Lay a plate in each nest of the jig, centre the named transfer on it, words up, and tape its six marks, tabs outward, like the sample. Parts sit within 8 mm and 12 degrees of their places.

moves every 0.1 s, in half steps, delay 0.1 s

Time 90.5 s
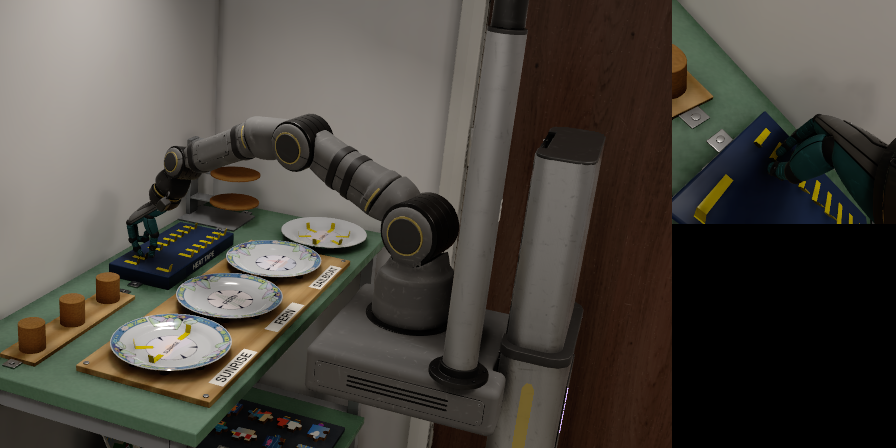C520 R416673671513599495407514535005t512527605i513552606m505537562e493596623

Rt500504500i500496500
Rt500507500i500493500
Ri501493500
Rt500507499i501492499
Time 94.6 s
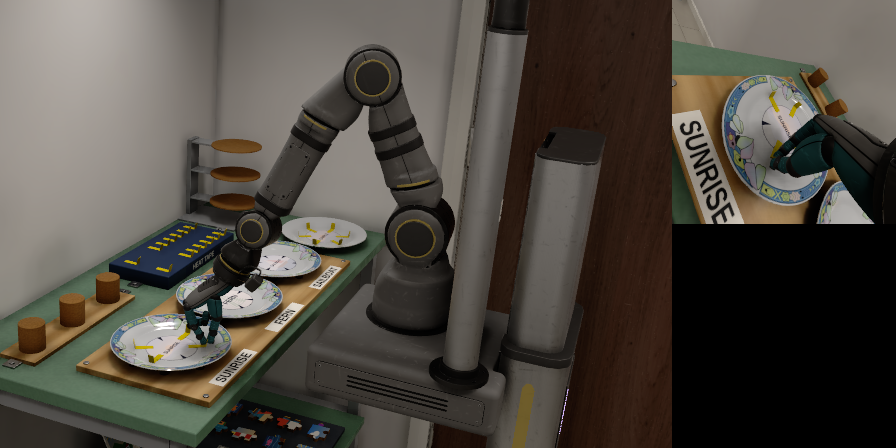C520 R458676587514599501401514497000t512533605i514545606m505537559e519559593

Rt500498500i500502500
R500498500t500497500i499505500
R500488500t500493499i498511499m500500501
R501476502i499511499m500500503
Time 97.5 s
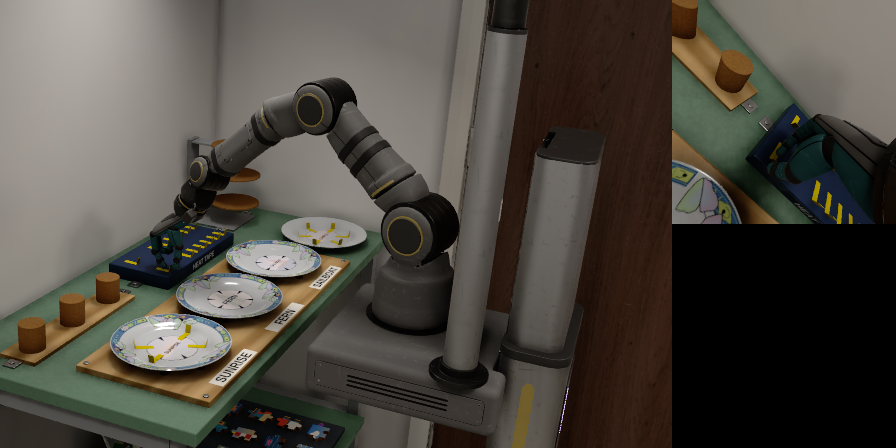C520 R430673658513599495407514535005t513527605i513552605m505537562e502578617

hold
Rt500501500i501496500
Rt500498500i501496500
Ri501496500
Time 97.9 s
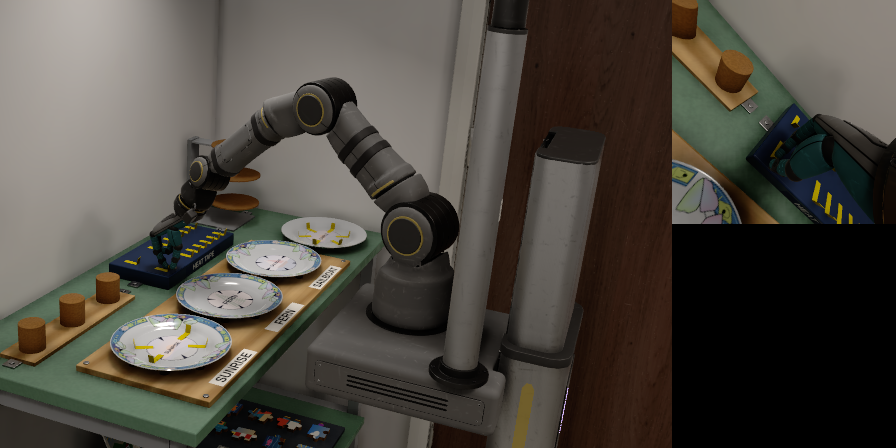C520 R430673658513599495407514535000t513532604i514547605m505537562e502578617

Ri500496500
Rt500502499i500498499
Rt500504499i500498499m500500499
Rt500504501i500498500m500500501
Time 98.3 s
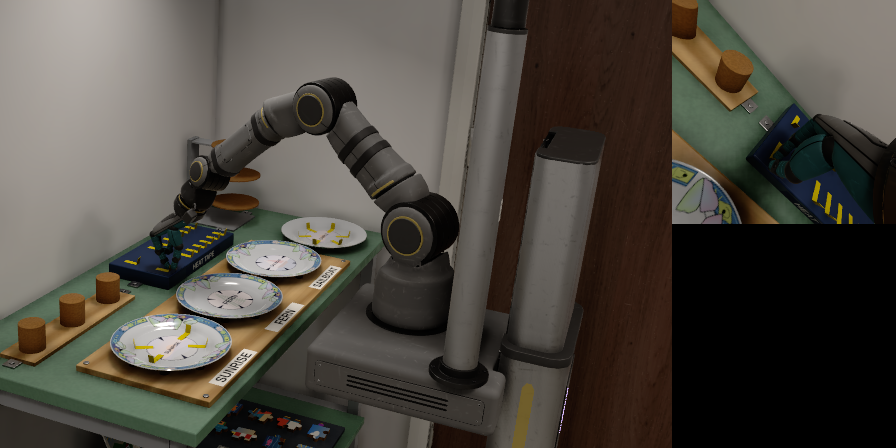C520 R430673658513599495407514535000t513530604i514543605m505537562e502578617

Rt500501500
Ri501496499m500500499
R500494500t500503499i501494498m500500497
R500482500
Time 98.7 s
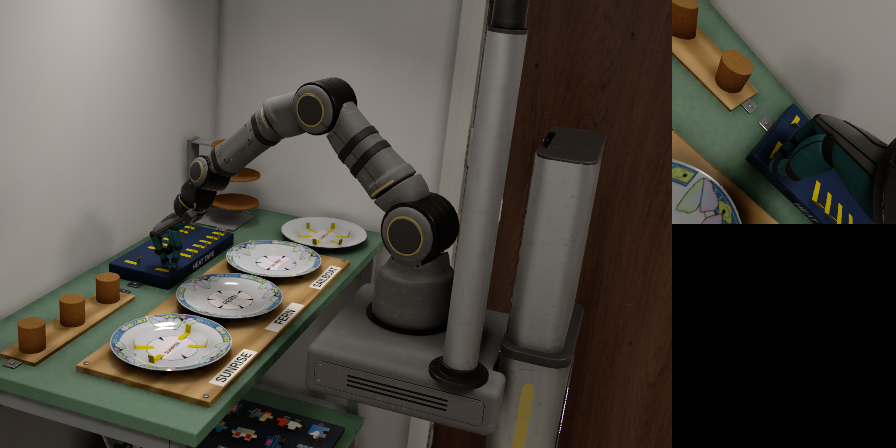C520 R430673658513599495407514535000t513531604i514542605m505537562e502578617

R502466493500492500500i500497499m500500498
R502448479500480500500m500500498
R504448449500452500500
R506462415498418501500
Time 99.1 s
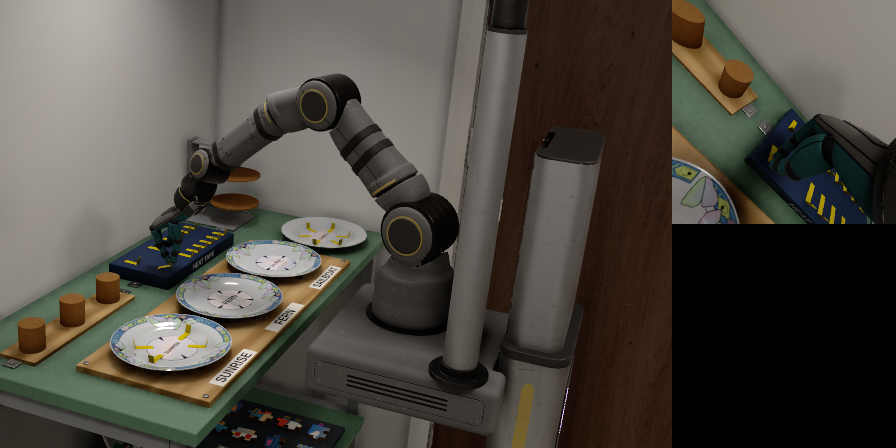C520 R430667655513599497405514527000t513532604i514542605m505537558e505575616

R507482389498386499500
R509494376498366501500
R507498375498356501500
R507500377499354502500
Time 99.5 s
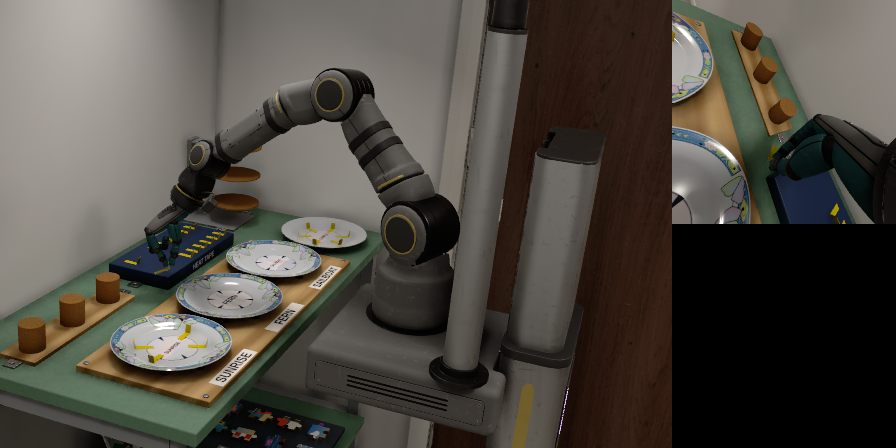C520 R432665641514599504404515476000t513532604i514542605m505537558e509573619

R508502381498352501500
R509502383498352501500
R511502382498352501500
R511502382498354501500
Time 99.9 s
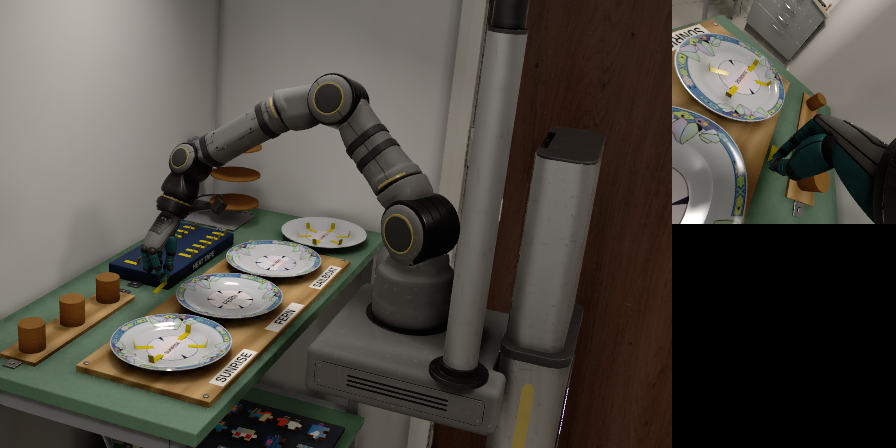C520 R433665623508599513447515416000t513532604i514542605m505537558e507577623

R512502378498356501500
R512504371498356499500e438534454
R511514382499374498500e440534451
R509532403499402498500
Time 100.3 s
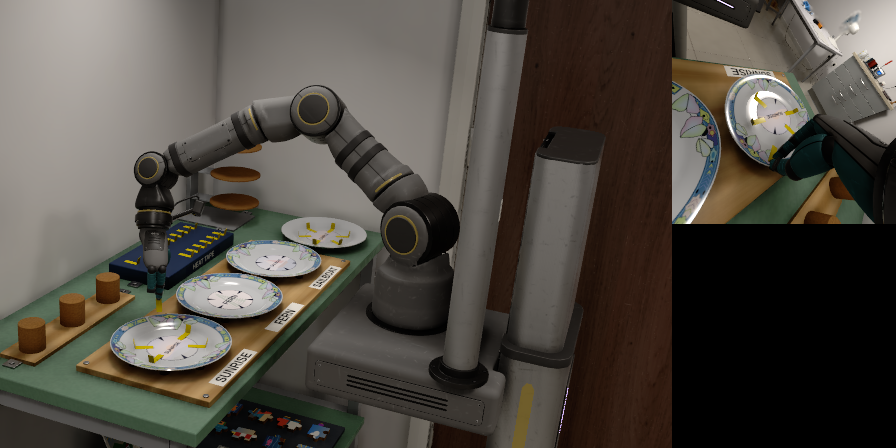C520 R434666605497599514519514403000t513532604i514542605m505537558e500583620

R506546438500436500500
R501548468
R497542490500484500500
R493532504
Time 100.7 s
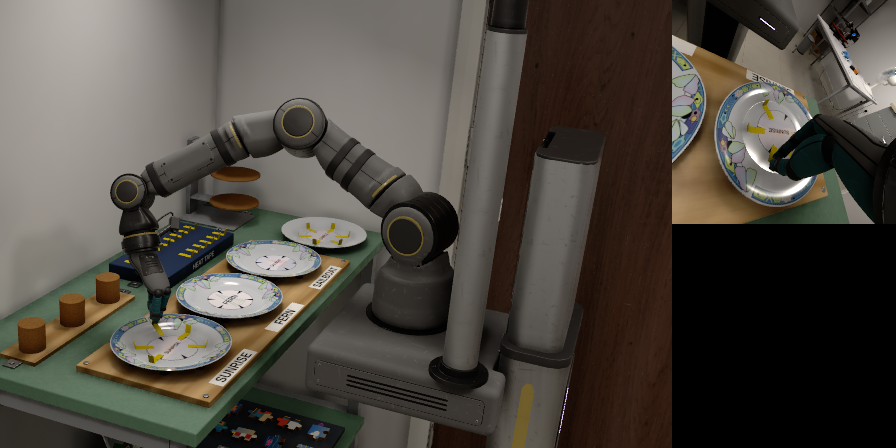C520 R435672595493599512551514415000t513532604i514542605m505537558e493588615

R492522509
hold
hold
hold
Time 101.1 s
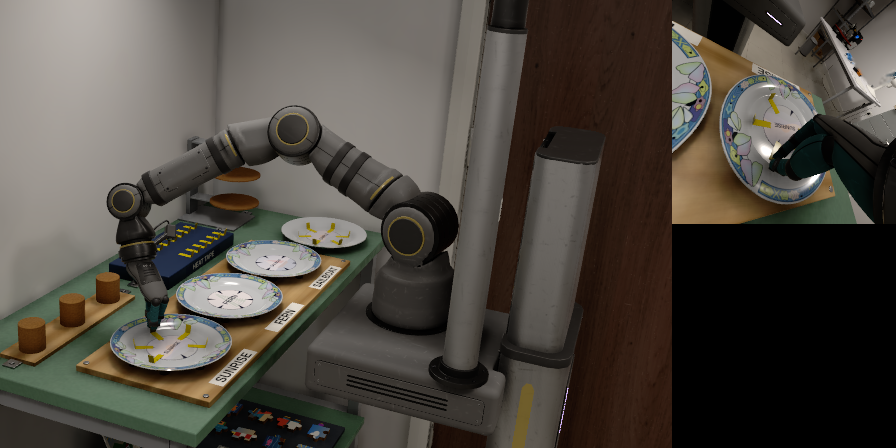C520 R434676595493599512553514416000t513532605i514542605m505537558e491591615

hold
R501498502t501503499i500498499
Rt500501500i500499500
Rt500499500i500501500
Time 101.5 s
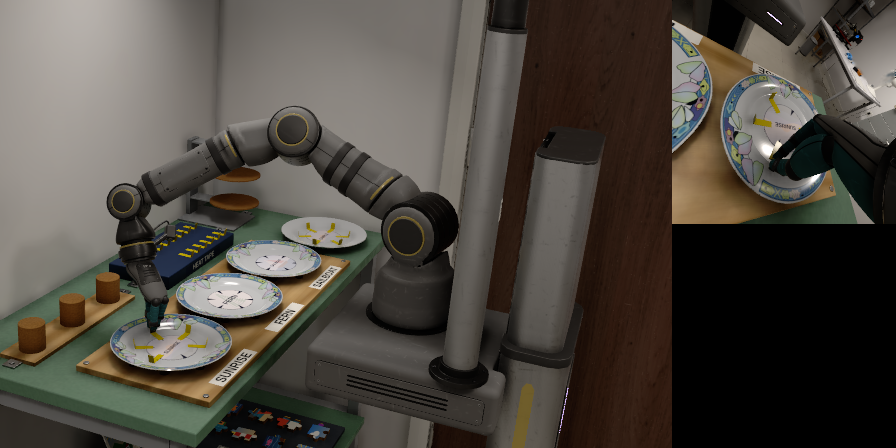C520 R434676595493599512552514416000t513532605i514542605m505537558e491591615

Rt500498500i500501500
Rt500498500i500502500
R501496502t500498500i499504500
R501488502t500495500i498511501m500500501
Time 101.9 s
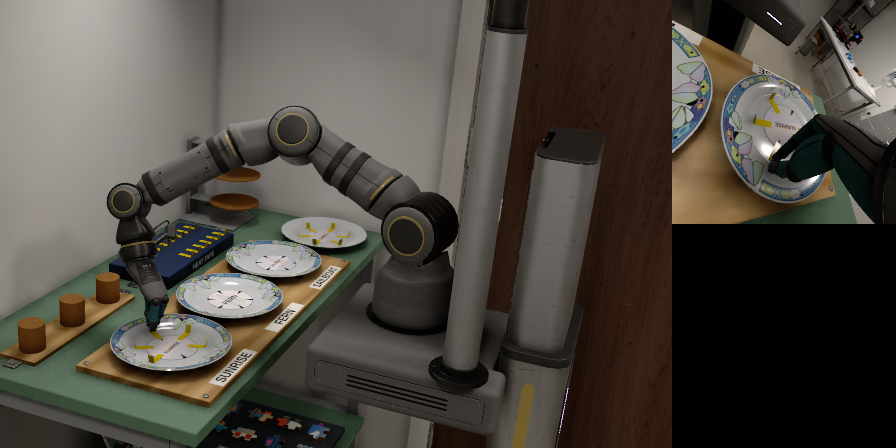C520 R434676596493599512552514416000t512529605i514541605m505537558e491591615

R501476502i498514501m500500502
R498456507500506500500t500498500i498512501m500500503
R494440521500518500500t500501500i499505499m500500503
R483446555500548500500i500500499
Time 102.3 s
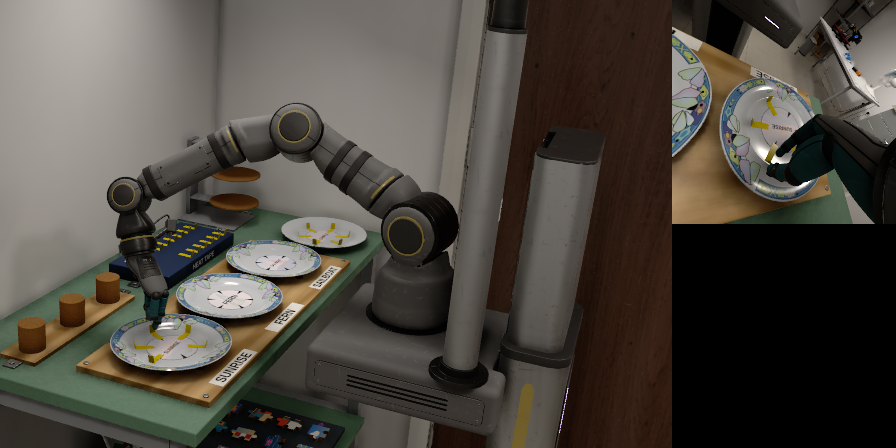C520 R434672596493599512551514415007t512525605i513553606m505537560e492590615

R472464590498582501500
R464482617500610500500m500500501
R461492628500626500500
R463496628500634500500
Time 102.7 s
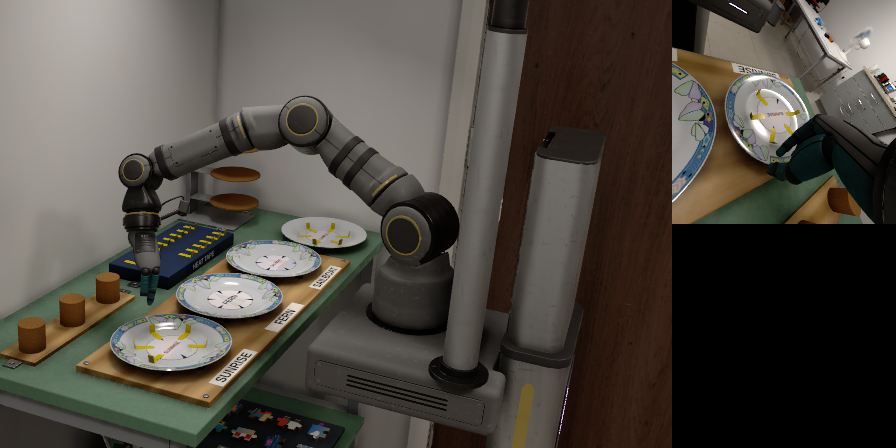C520 R430666608498599514514514402005t512527605i513552605m505537562e495587618

R464498625501636502500
R466498623501636502500
R465498621501636502500
R465496621501638502500
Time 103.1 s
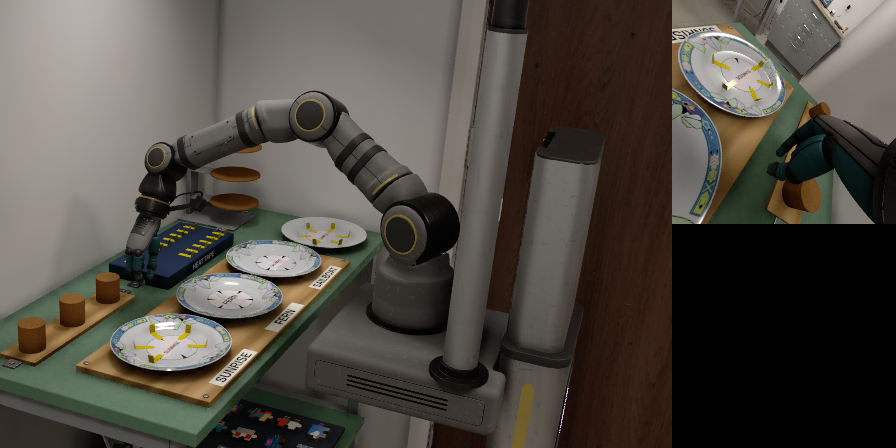C520 R424666626508599512448514416005t512527605i513552605m505537562e500586623

R466498623500638500500
R465498627500638500500
R463498630501636502500
R462498630501628502500
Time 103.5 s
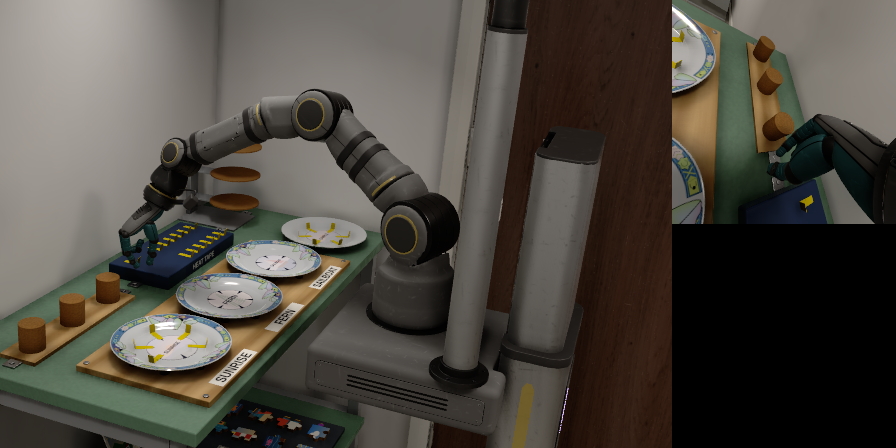C520 R419666645515599504406515471005t512527605i513552605m505537562e501584623

R464502623502616501500
R472518594502586501500
R481532562502556501500
R490540530
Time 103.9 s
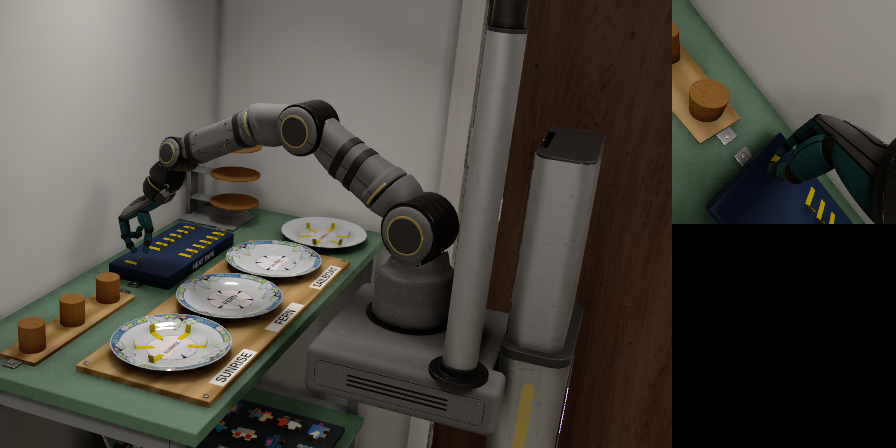C520 R414667662514599495405515527005t512527605i513552605m505537562e496589620

R496538514
R497528505
hold
hold
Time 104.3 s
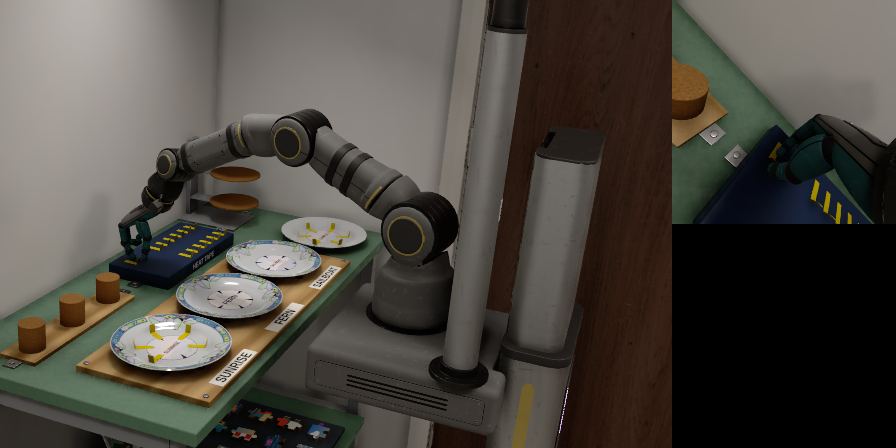C520 R413673664513599495407514535005t512527605i513552605m505537562e493593620

hold
hold
Rt500504500i500497500
Rt501506500i501495500
Rt501506500i501495500
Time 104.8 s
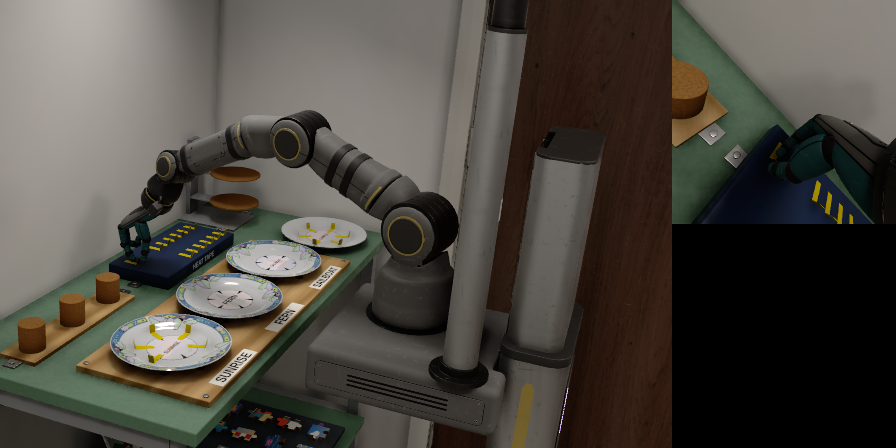C520 R413673664513599495407514534001t513529605i513550606m505537562e493594620

Rt500506500i501494500
R502498499t500501500i501495500
R502488499t500504499i500496499
R501476498t500505498i500496498m500500498
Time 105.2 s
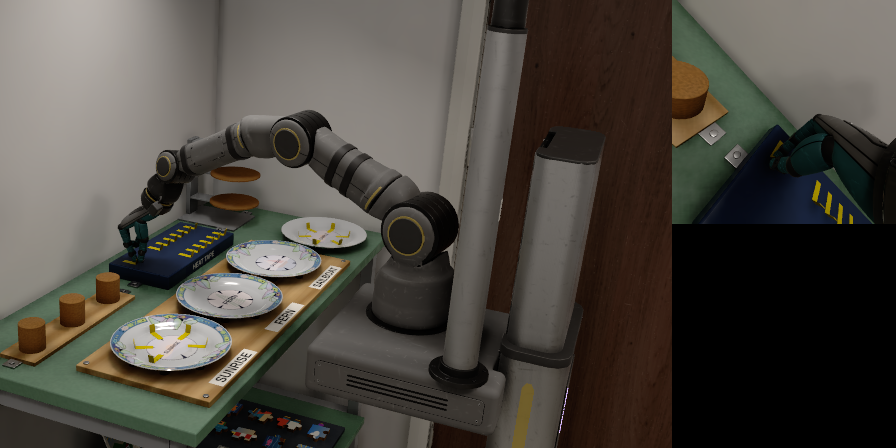C520 R413673664513599495407514534000t513533605i514545606m505537562e493594620

R505456488500502500500t500507498i500496499m500500497
R512444471500506500500
R528452433500514500500m500500498
R545470397500522500500t501504499i501495498
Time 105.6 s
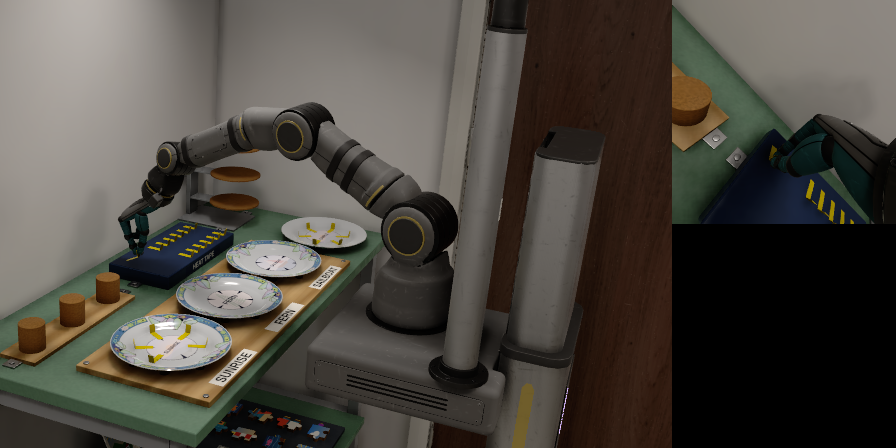C520 R414667662513599495408514536000t512535604i514545606m505537560e494590619

R558488366500528500500
R566498351500532500500
R569502346499534498500
R570502343499534498500
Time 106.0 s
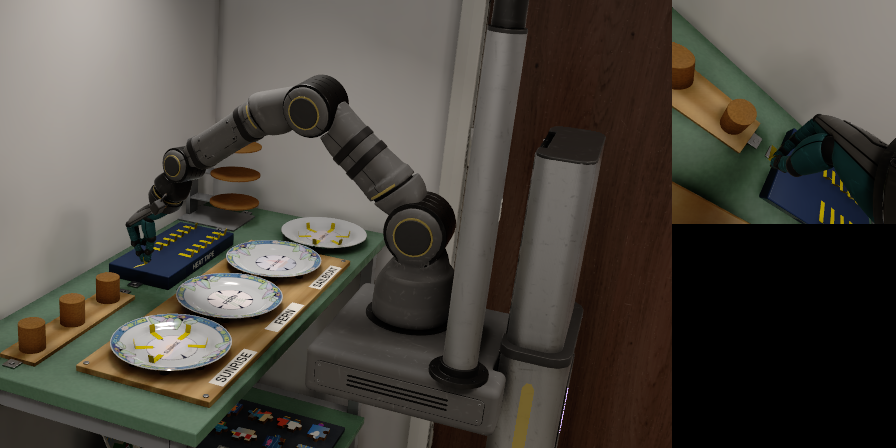C520 R422665643512599494413513548000t513535605i514545606m505537559e498576605

R570502343499534498500
R570502343500534500500
R570504342500534500500
R570504342499534498500
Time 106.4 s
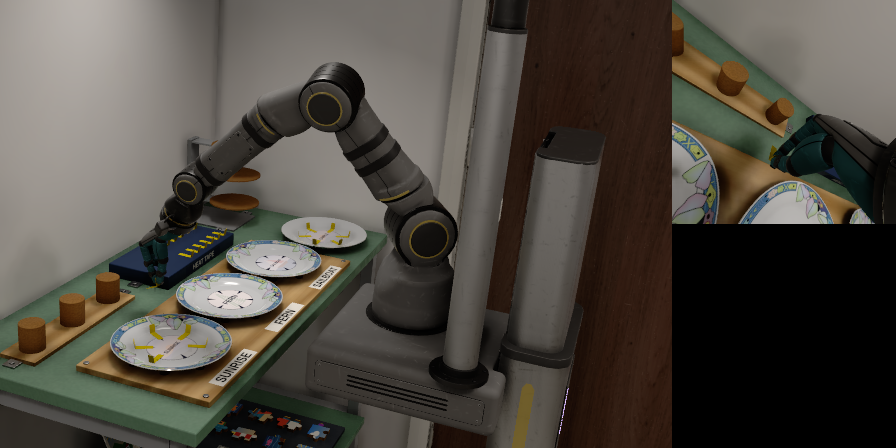C520 R432665620510599491423514562000t513535605i514545606m505537559e504567585

R570502342499534498500e568498363
R568502344499534498500
R568502344500534500500
R566504349500532500500
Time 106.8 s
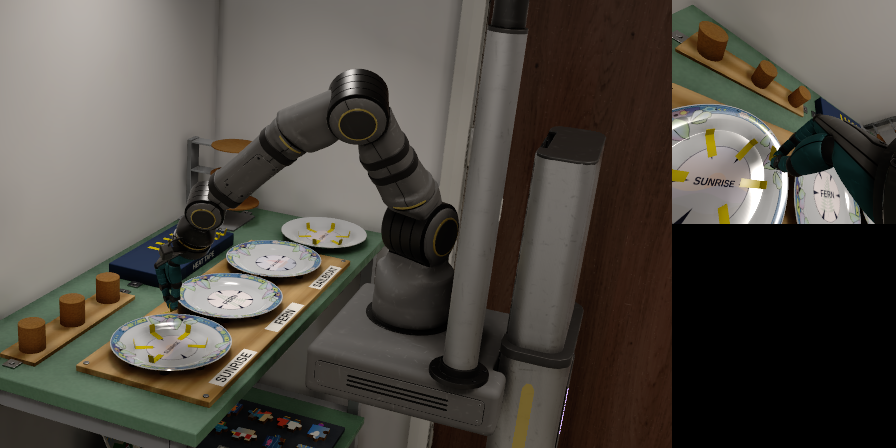C520 R443666596509599489435514575000t513535605i514545606m505537559e513566565

R556518371500526500500
R544534401500520500500
R529544435
R520548463
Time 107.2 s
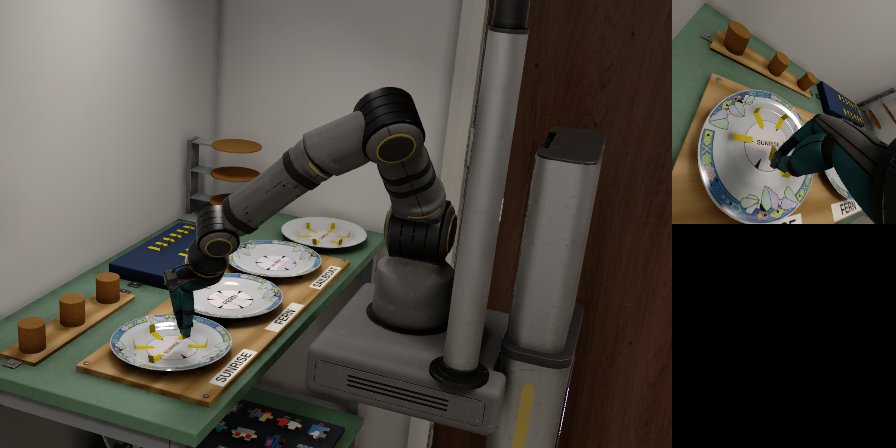C520 R451669577507599488446514583000t513535605i514545606m505537559e524569551

R513540480
R507532489
R505518496
R502510499
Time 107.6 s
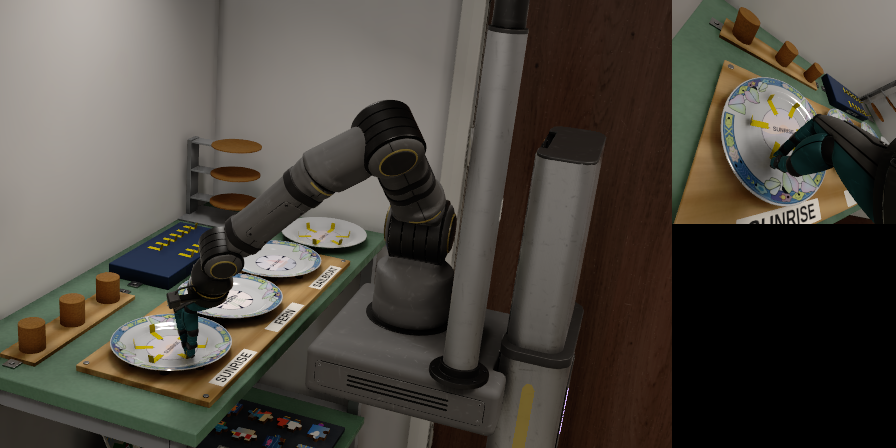C520 R453675573507599488448514584000t513535605i514545606m505537559e524573547

hold
hold
hold
hold
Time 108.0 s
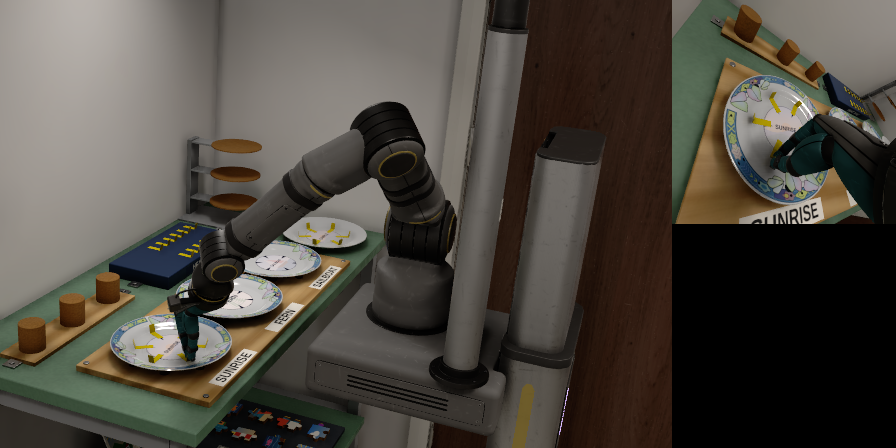C520 R454676573507599488447514584000t513535605i514544605m505537559e523573546

hold
hold
Rt500502499i500498499
R501498502t500501500i500500501
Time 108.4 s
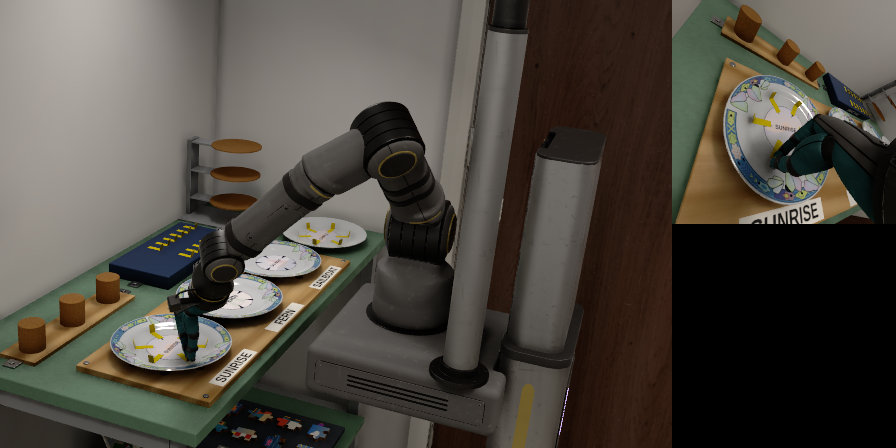C520 R454676573507599488447514584000t513535605i514544605m505537559e523573546

Rt500499500i500501500
Rt500498500i500502500
Rt500498500i500502500
R499498502t500497500i499503500
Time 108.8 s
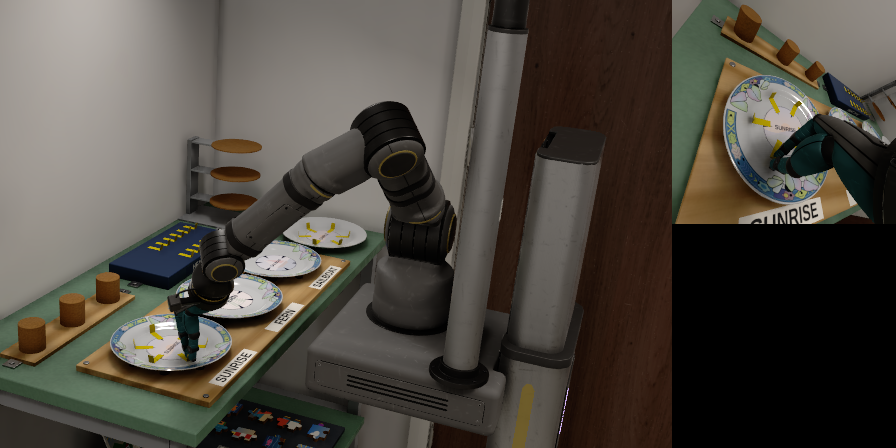C520 R454676573507599488447514584000t512533605i514546606m505537559e524573547

R499488502t500494500i499505500m500500501
R499476502m500500502
R500456500
R500440500i500502500m500500502
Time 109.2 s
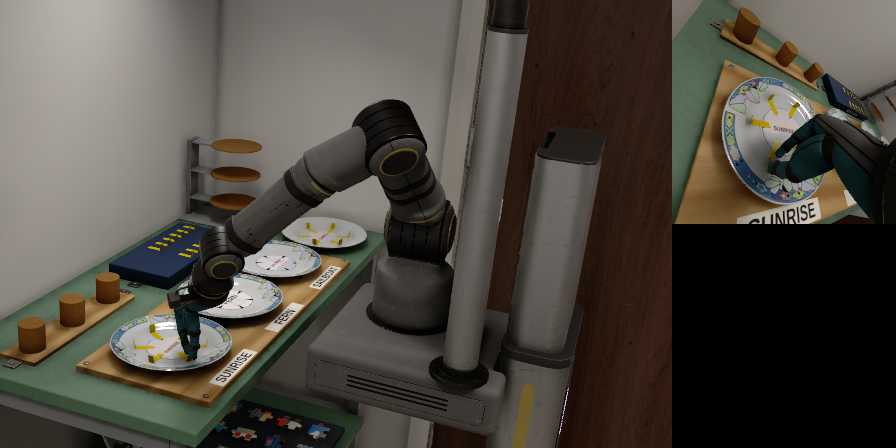C520 R454674573507599488447514584004t512527605i513550605m506537560e524572547

R501438502
R501448502
R501466502
hold
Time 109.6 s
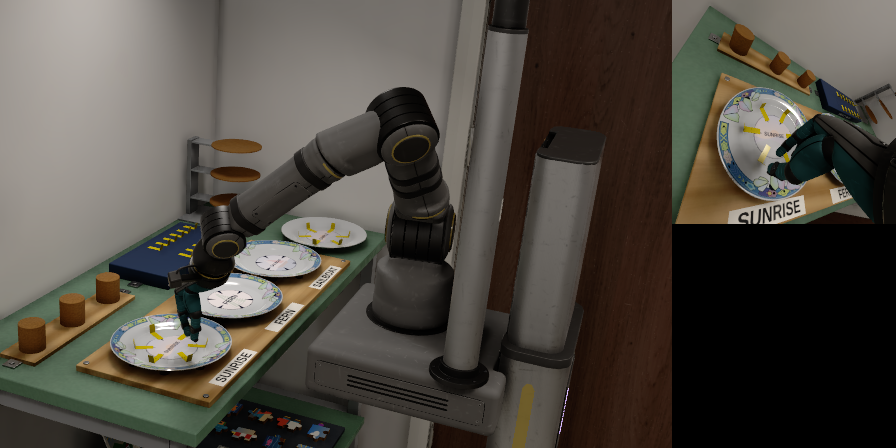C520 R454665573507599488447514584005t512527605i513552605m506537562e528568550

hold
hold
hold
hold
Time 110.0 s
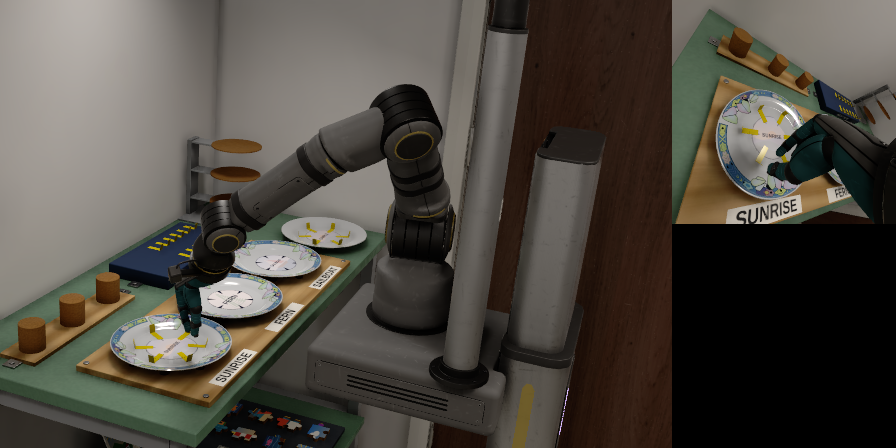C520 R454664573507599488447514584005t512527605i513552605m506537562e529567551

hold
hold
hold
B500497500
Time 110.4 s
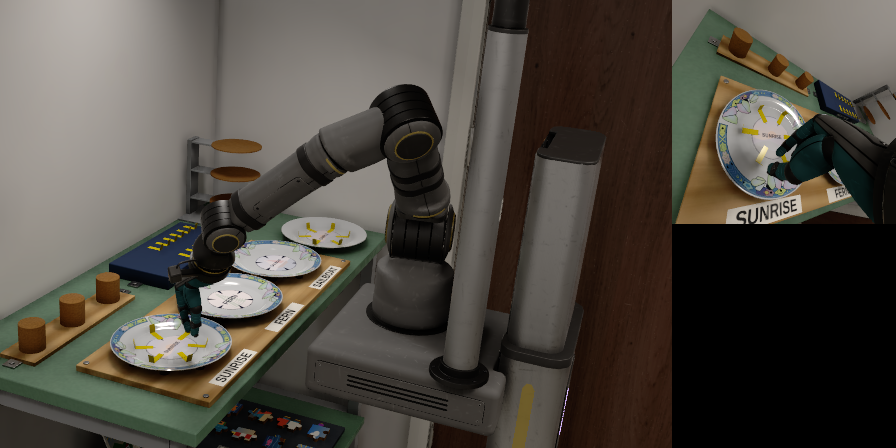C520 R454664573507599488447514584005t512527605i513552605m506537562e529567551

B500487500
B499471500
B499456500
R502498508 B499445500
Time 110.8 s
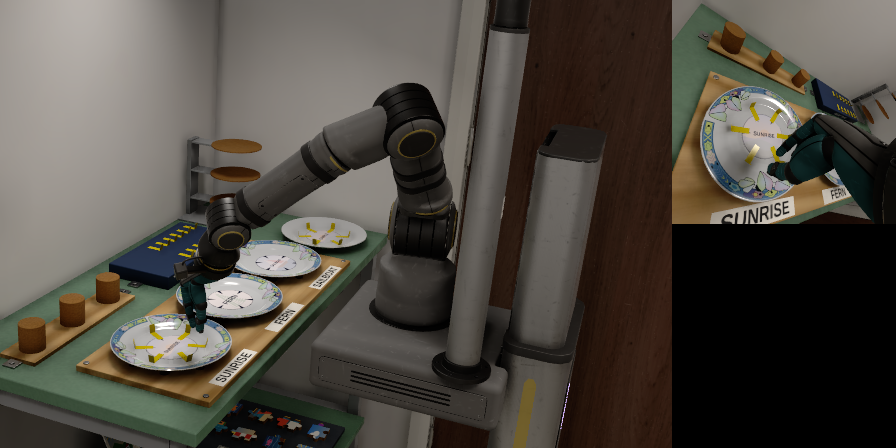C520 R457664582507599488447514584005t512527605i513552605m506537562e533567560

B499440500
B499440500
B499446500
B499457501
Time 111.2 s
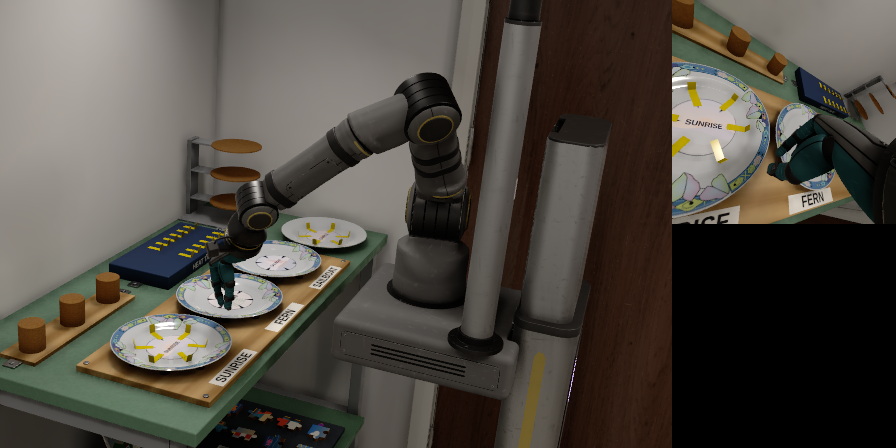C520 R466664605507599488447514584005t512527605i513552605m506537562e542567582

B499471501
B500487500
hold
hold
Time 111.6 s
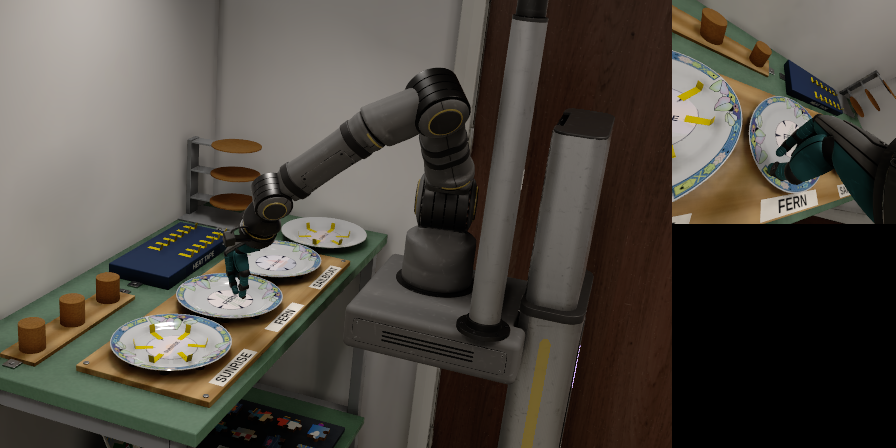C520 R469664612507599488447514584005t512527605i513552605m506537562e545567589

hold
hold
hold
hold
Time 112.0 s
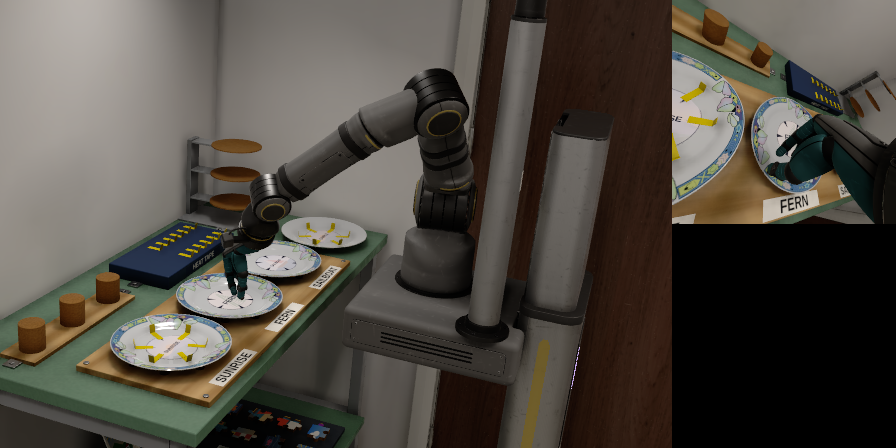C520 R469664611507599488447514584005t512527605i513552605m506537562e544567589

R497500511500498500500
R493500525500494500500
R486500552500490500500
R477500578500484500500
R467502608500476500500
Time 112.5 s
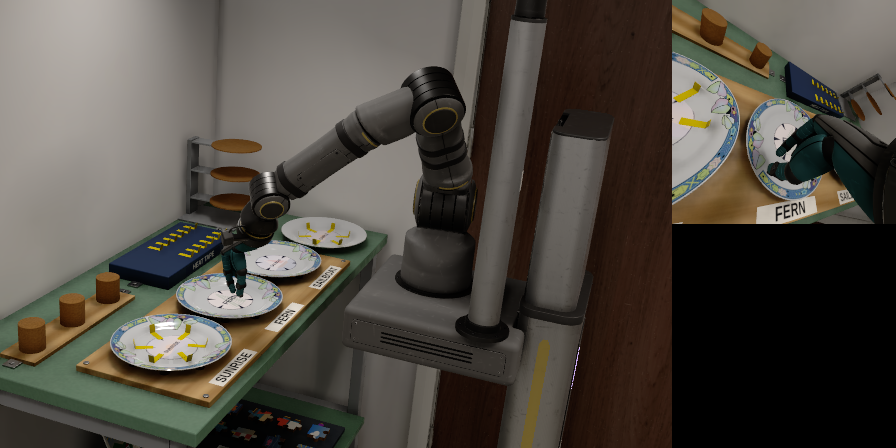C520 R467664615508599488445514582005t512527605i513552605m506537562e543567590

R460502633500470500500
R457502650500466500500
R454502660500464500500
R453502664501462502500
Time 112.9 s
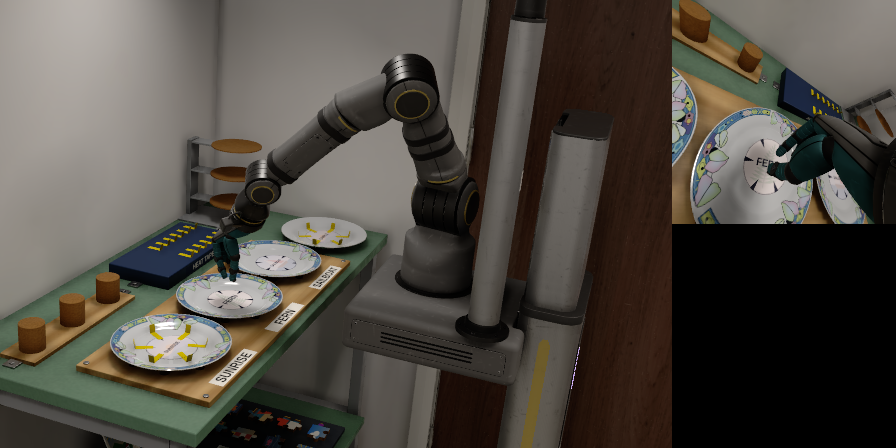C520 R462665633510599489433515573005t512527605i513552605m506537562e535564600

R451502667501462502500
R452500669501462502500
R453500671501464502500
R453500671501464502500
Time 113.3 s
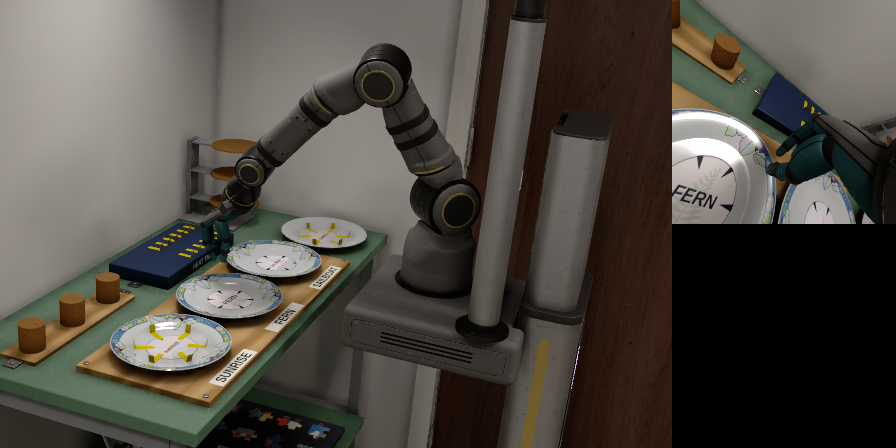C520 R453665660513599492419515557005t512527605i513552605m506537562e523564625

R455500670499464502500
R458502661499466502500
R462506647499468502500
R472520610499476502500
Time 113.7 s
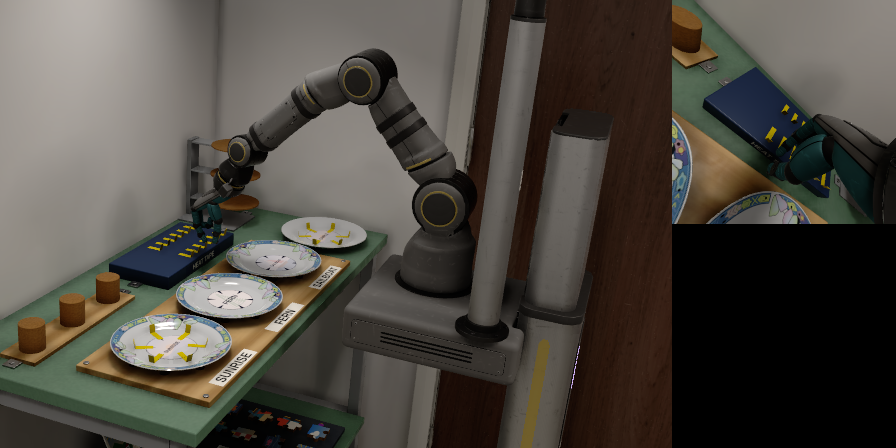C520 R446666681514599494411515543005t512527605i513552605m506537562e520568641

R482536574501484502500
R492542538
R499540517
R500528506
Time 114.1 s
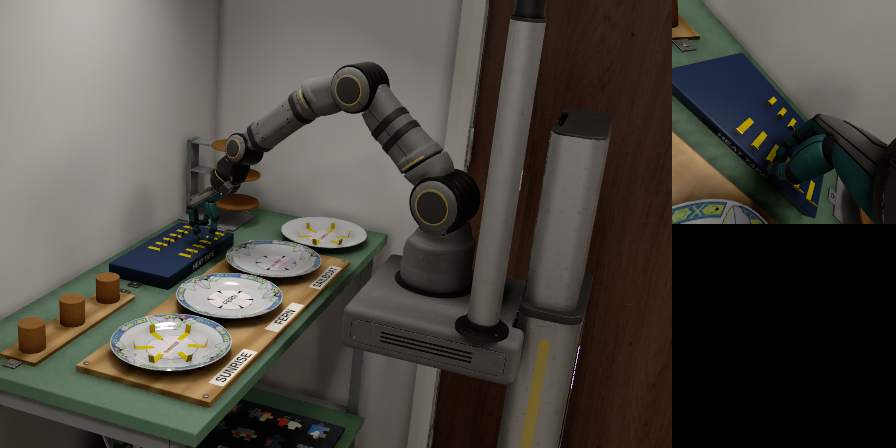C520 R443670693514599495407515535005t512527605i513552605m506537562e518576654

hold
hold
R500502500
hold
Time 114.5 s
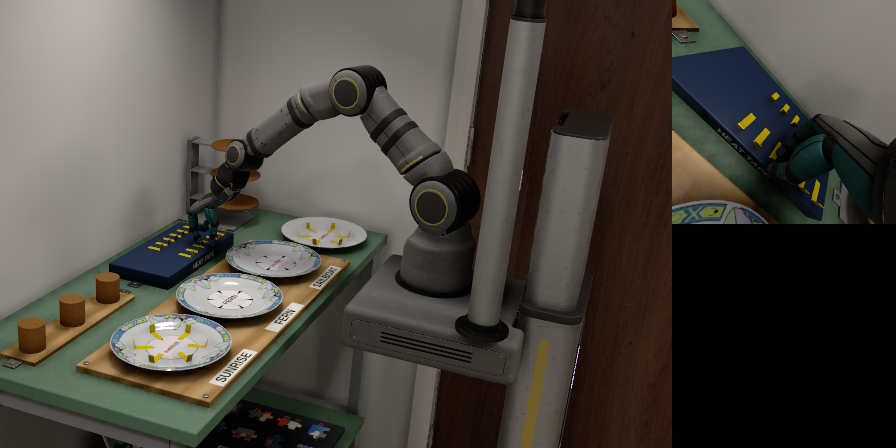C520 R443673693513599495407514535005t512527605i513552605m506537562e517578655

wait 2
Rt500505500i500497500
Rt500507500i500495500
Ri500495500
Rt501507500i501494500
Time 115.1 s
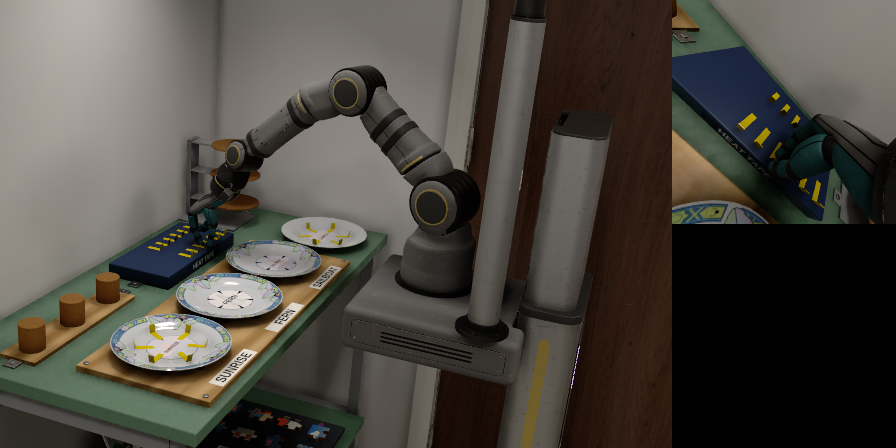C520 R443673693513599495407514535000t512531605i513549606m506537562e517578655

R500498500t501501499i501494499
R500488500t501505499i501496499
R501476498500502500500t500505498i500496498m500500499
R504456486500510500500t500506498i500498499m500500498
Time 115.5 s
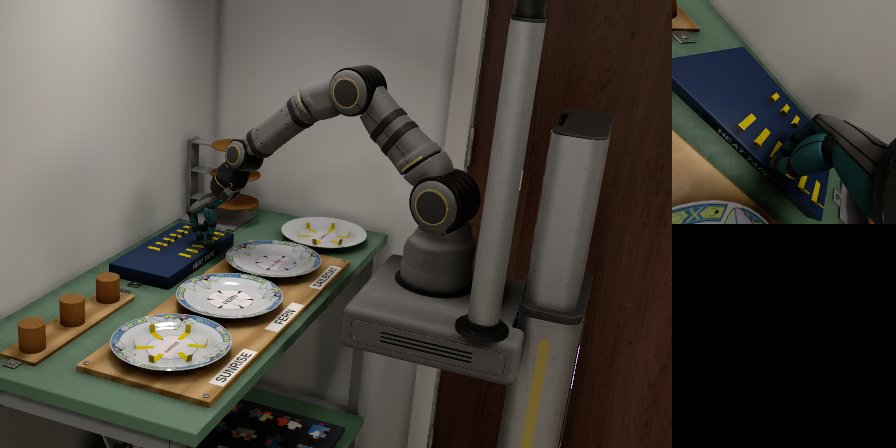C520 R443673693513599495407514535000t513534605i514545605m506537562e517578655

R507446467500522500500m500500497
R515456425499550498500
R523472387499576498500t500503499i500496499e493454352
R530488355500598500500e491466323
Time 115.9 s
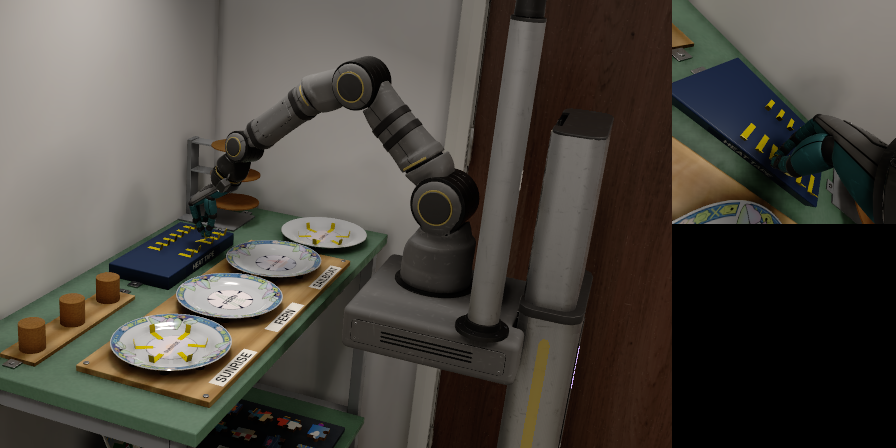C520 R445666687513599493413515547000t513536604i514545606m506537559e518573648

R533496344501612502500e497484313
R536498339502620501500
R537498337502626501500
R536498333504628501500
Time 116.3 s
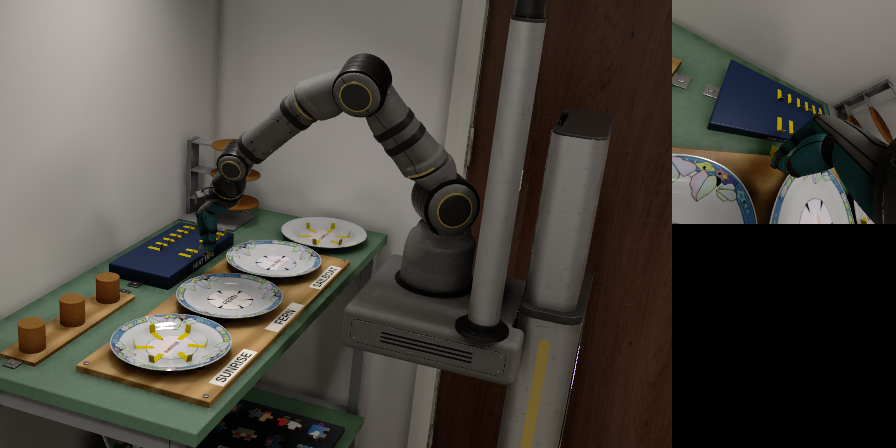C520 R450666664508599486451516586000t513536604i514545606m506537559e517569622

R537498330504628501500
R537500330504624499500
R535504335504616499500
R531520366501592498500
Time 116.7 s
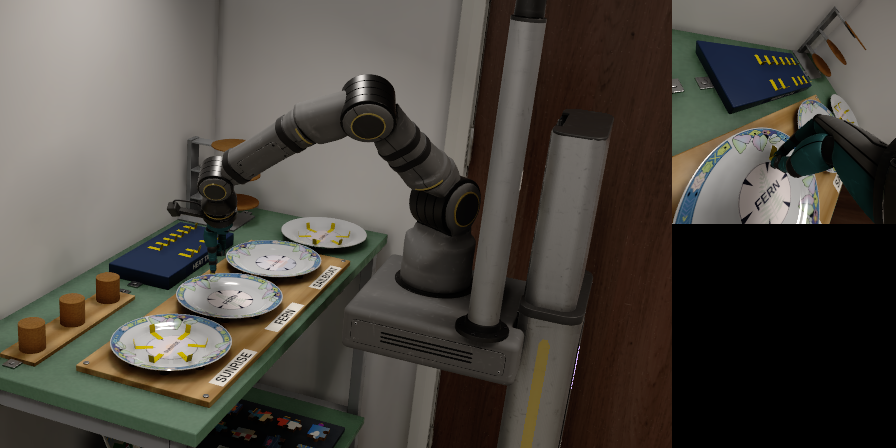C520 R455666639497599485513515598000t513536604i514545606m506537559e519574601

R523542403501566498500
R514550442499538498500
R504548465
R500538479
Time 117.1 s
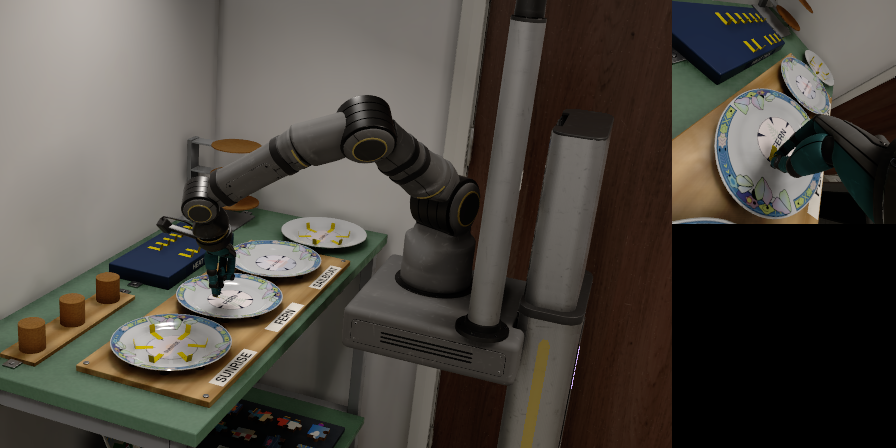C520 R458671624493599488545514588000t513536604i514545606m506537559e519581592

R497528484
R497518490
hold
hold
